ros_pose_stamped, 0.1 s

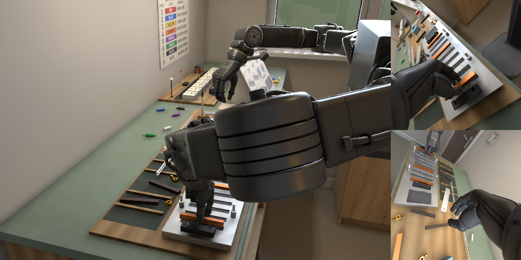R 455 -248 173, 0 0 -100, 57 82 0, 15, tips 13 25 104, 20 53 105, 5 53 105, -8 34 55, -18 33 50. L 408 181 47, 0 23 -97, 0 97 23, 8, tips 12 -30 104, 20 -51 105, 5 -50 105, -8 -36 47, -18 -35 43. Base. Camera 248 750 514, 27 -87 -41, -96 -30 0
right_pose: {position: {x: 0.4553, y: -0.2483, z: 0.1728}, orientation: {x: -0.300, y: -0.954, z: 0.001, w: 0.002}}
right_gripper: {position: 0.0154}
right_thumb: {thumb_x: 0.0125, thumb_y: 0.0253, thumb_z: 0.1041}
right_index: {index_x: 0.0200, index_y: 0.0535, index_z: 0.1052}
right_middle: {middle_x: 0.0053, middle_y: 0.0532, middle_z: 0.1051}
right_ring: {ring_x: -0.0084, ring_y: 0.0339, ring_z: 0.0551}
right_little: {little_x: -0.0183, little_y: 0.0332, little_z: 0.0496}
left_pose: {position: {x: 0.4079, y: 0.1809, z: 0.0468}, orientation: {x: 0.000, y: 0.993, z: 0.115, w: 0.001}}
left_gripper: {position: 0.0076}
left_thumb: {thumb_x: 0.0120, thumb_y: -0.0305, thumb_z: 0.1040}
left_index: {index_x: 0.0196, index_y: -0.0511, index_z: 0.1051}
left_middle: {middle_x: 0.0047, middle_y: -0.0503, middle_z: 0.1051}
left_ring: {ring_x: -0.0081, ring_y: -0.0363, ring_z: 0.0466}
left_little: {little_x: -0.0184, little_y: -0.0349, little_z: 0.0429}
base: {forward: 0.0000, left: 0.0000, turn_left: 0.000}

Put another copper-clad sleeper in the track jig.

right_pose: {position: {x: 0.4556, y: -0.2482, z: 0.1728}, orientation: {x: -0.300, y: -0.954, z: 0.001, w: 0.002}}
right_gripper: {position: 0.0150}
right_thumb: {thumb_x: 0.0127, thumb_y: 0.0259, thumb_z: 0.1041}
right_index: {index_x: 0.0200, index_y: 0.0531, index_z: 0.1052}
right_middle: {middle_x: 0.0054, middle_y: 0.0528, middle_z: 0.1051}
right_ring: {ring_x: -0.0085, ring_y: 0.0343, ring_z: 0.0548}
right_little: {little_x: -0.0178, little_y: 0.0332, little_z: 0.0490}
left_pose: {position: {x: 0.4078, y: 0.1808, z: 0.0458}, orientation: {x: 0.012, y: 0.993, z: 0.116, w: -0.007}}
left_gripper: {position: 0.0000}
left_thumb: {thumb_x: 0.0126, thumb_y: -0.0413, thumb_z: 0.1002}
left_index: {index_x: 0.0190, index_y: -0.0464, index_z: 0.1037}
left_middle: {middle_x: 0.0053, middle_y: -0.0450, middle_z: 0.1030}
left_ring: {ring_x: -0.0082, ring_y: -0.0365, ring_z: 0.0463}
left_little: {little_x: -0.0181, little_y: -0.0349, little_z: 0.0429}
base: {forward: 0.0000, left: 0.0001, turn_left: 0.000}
